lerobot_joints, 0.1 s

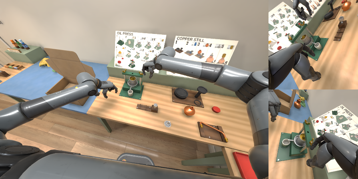R joints 77 49 -78 92 77 -44 18, 662 -28 207, 2 0 -100, 69 72 1, 22, tips 17 15 124, 25 65 123, 6 43 75, -13 40 67. L joints 16 74 -34 124 62 -47 10, 513 228 122, 0 -1 -100, -77 63 -1, 41, tips 16 -7 123, 27 -85 125, 6 -44 75, -13 -41 66. Torso joints 697. Base. Camera 126 9 649, 65 7 -76, 12 -99 0
{"right_j1.pos": 77.4, "right_j2.pos": 49.1, "right_j3.pos": -78.3, "right_j4.pos": 92.3, "right_j5.pos": 77.0, "right_j6.pos": -44.5, "right_j7.pos": 17.5, "right_grip.pos": 23, "right_thumb_x.pos": 16.6, "right_thumb_y.pos": 15.4, "right_thumb_z.pos": 123.8, "right_index_x.pos": 25.2, "right_index_y.pos": 64.8, "right_index_z.pos": 123.4, "right_middle_x.pos": 5.6, "right_middle_y.pos": 43.5, "right_middle_z.pos": 74.5, "right_ring_x.pos": -13.1, "right_ring_y.pos": 40.2, "right_ring_z.pos": 66.6, "left_j1.pos": 15.6, "left_j2.pos": 74.1, "left_j3.pos": -33.8, "left_j4.pos": 124.0, "left_j5.pos": 61.8, "left_j6.pos": -46.6, "left_j7.pos": 9.5, "left_grip.pos": 42, "left_thumb_x.pos": 16.3, "left_thumb_y.pos": -7.3, "left_thumb_z.pos": 123.4, "left_index_x.pos": 27.1, "left_index_y.pos": -85.3, "left_index_z.pos": 125.1, "left_middle_x.pos": 5.6, "left_middle_y.pos": -43.7, "left_middle_z.pos": 74.8, "left_ring_x.pos": -13.1, "left_ring_y.pos": -40.5, "left_ring_z.pos": 66.5, "t1.pos": 697.4, "forward.pos": 0.0, "left.pos": 0.0, "turn_left.pos": 0.0}

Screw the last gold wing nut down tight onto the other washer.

{"right_j1.pos": 77.5, "right_j2.pos": 48.8, "right_j3.pos": -78.2, "right_j4.pos": 91.8, "right_j5.pos": 77.7, "right_j6.pos": -44.5, "right_j7.pos": 16.5, "right_grip.pos": 27, "right_thumb_x.pos": 16.7, "right_thumb_y.pos": 15.5, "right_thumb_z.pos": 123.7, "right_index_x.pos": 25.7, "right_index_y.pos": 74.2, "right_index_z.pos": 124.9, "right_middle_x.pos": 5.6, "right_middle_y.pos": 43.5, "right_middle_z.pos": 74.6, "right_ring_x.pos": -13.3, "right_ring_y.pos": 40.2, "right_ring_z.pos": 66.7, "left_j1.pos": 15.8, "left_j2.pos": 73.9, "left_j3.pos": -33.9, "left_j4.pos": 123.8, "left_j5.pos": 61.8, "left_j6.pos": -46.7, "left_j7.pos": 9.4, "left_grip.pos": 43, "left_thumb_x.pos": 16.5, "left_thumb_y.pos": -7.4, "left_thumb_z.pos": 123.4, "left_index_x.pos": 26.8, "left_index_y.pos": -85.7, "left_index_z.pos": 125.1, "left_middle_x.pos": 5.6, "left_middle_y.pos": -43.7, "left_middle_z.pos": 74.9, "left_ring_x.pos": -13.2, "left_ring_y.pos": -40.6, "left_ring_z.pos": 66.2, "t1.pos": 697.4, "forward.pos": -0.2, "left.pos": 0.0, "turn_left.pos": 0.0}
